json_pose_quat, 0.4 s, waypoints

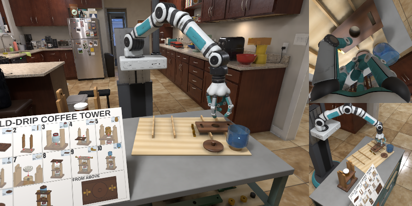R 673 329 134, 9 5 -99, 97 -21 8, 74, tips 0 -45 147, -20 7 93, 27 36 147, -26 37 147, 10 3 128. Base. Camera 1380 -133 502, -91 19 -37, 21 98 -2
{"arm": {"position": [0.673, 0.329, 0.134], "rotation": [0.011, 0.777, 0.627, 0.051], "gripper": 0.074, "thumb": [0.000, -0.045, 0.147], "index": [-0.020, 0.007, 0.093], "middle": [0.027, 0.036, 0.147], "ring": [-0.026, 0.037, 0.147], "little": [0.010, 0.003, 0.128]}, "base": [0.000, 0.000, 0.000]}

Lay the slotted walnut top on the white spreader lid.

{"arm": {"position": [0.662, 0.345, 0.104], "rotation": [0.001, 0.782, 0.623, 0.001], "ring": [-0.026, 0.036, 0.147], "little": [0.010, 0.003, 0.127]}}
